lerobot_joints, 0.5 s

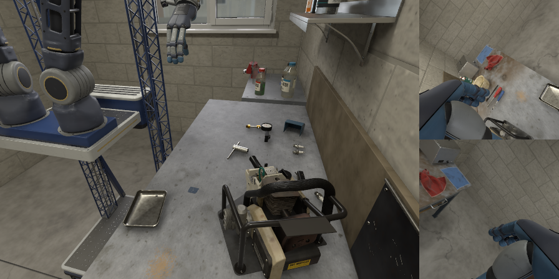R joints -28 -6 15 104 -28 57 54, 538 106 530, 0 0 -100, 100 0 0, 81, tips 13 -10 103, 18 89 104, 3 90 105, -11 90 102. L joints 95 11 -9 96 38 85 -112, 209 534 464, 0 0 -100, -100 0 0, 81, tips 13 10 103, 18 -89 104, 3 -89 105, -11 -90 102. Torso joints 726. Camera 772 761 566, -83 -22 -51, -25 97 -2
{"right_j1.pos": -27.7, "right_j2.pos": -5.6, "right_j3.pos": 15.4, "right_j4.pos": 103.7, "right_j5.pos": -27.8, "right_j6.pos": 56.6, "right_j7.pos": 53.7, "right_grip.pos": 100, "right_thumb_x.pos": 12.5, "right_thumb_y.pos": -10.3, "right_thumb_z.pos": 103.3, "right_index_x.pos": 17.8, "right_index_y.pos": 89.0, "right_index_z.pos": 104.3, "right_middle_x.pos": 3.3, "right_middle_y.pos": 89.6, "right_middle_z.pos": 105.3, "right_ring_x.pos": -10.6, "right_ring_y.pos": 89.9, "right_ring_z.pos": 102.2, "left_j1.pos": 95.4, "left_j2.pos": 11.3, "left_j3.pos": -9.5, "left_j4.pos": 96.1, "left_j5.pos": 37.5, "left_j6.pos": 85.0, "left_j7.pos": -112.3, "left_grip.pos": 100, "left_thumb_x.pos": 12.6, "left_thumb_y.pos": 10.3, "left_thumb_z.pos": 103.3, "left_index_x.pos": 17.8, "left_index_y.pos": -89.0, "left_index_z.pos": 104.3, "left_middle_x.pos": 3.4, "left_middle_y.pos": -89.5, "left_middle_z.pos": 105.3, "left_ring_x.pos": -10.6, "left_ring_y.pos": -90.1, "left_ring_z.pos": 102.1, "t1.pos": 726.1}

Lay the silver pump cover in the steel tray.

{"right_j1.pos": -27.7, "right_j2.pos": -5.6, "right_j3.pos": 15.4, "right_j4.pos": 104.9, "right_j5.pos": -28.2, "right_j6.pos": 55.5, "right_j7.pos": 54.4, "right_grip.pos": 100, "right_thumb_x.pos": 12.5, "right_thumb_y.pos": -10.3, "right_thumb_z.pos": 103.3, "right_index_x.pos": 17.8, "right_index_y.pos": 89.0, "right_index_z.pos": 104.3, "right_middle_x.pos": 3.3, "right_middle_y.pos": 89.6, "right_middle_z.pos": 105.3, "right_ring_x.pos": -10.6, "right_ring_y.pos": 89.9, "right_ring_z.pos": 102.2, "left_j1.pos": 95.2, "left_j2.pos": 11.6, "left_j3.pos": -9.6, "left_j4.pos": 97.1, "left_j5.pos": 37.7, "left_j6.pos": 84.0, "left_j7.pos": -113.1, "left_grip.pos": 100, "left_thumb_x.pos": 12.6, "left_thumb_y.pos": 10.3, "left_thumb_z.pos": 103.3, "left_index_x.pos": 17.8, "left_index_y.pos": -89.0, "left_index_z.pos": 104.3, "left_middle_x.pos": 3.4, "left_middle_y.pos": -89.5, "left_middle_z.pos": 105.3, "left_ring_x.pos": -10.6, "left_ring_y.pos": -90.1, "left_ring_z.pos": 102.1, "t1.pos": 757.4}
